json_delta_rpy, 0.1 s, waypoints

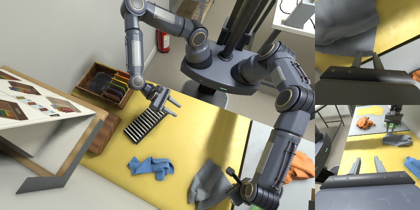R 471 -129 158, 0 87 -50, 100 0 0, 40. L 668 231 28, 0 0 -100, -83 56 0, 32. Base. Camera 740 -70 801, -36 -21 -91, -43 90 -4

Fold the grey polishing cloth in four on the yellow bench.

{"right": {"position": {"x": -0.3, "y": -0.5, "z": 0.3}}, "left": {"position": {"x": -0.4, "y": 0.9, "z": -9.1}, "rotation": {"roll": -0.5, "pitch": 0.0, "yaw": 0.1}}, "base": {"forward": 0.1, "left": 0.8, "turn_left": 0.0}}
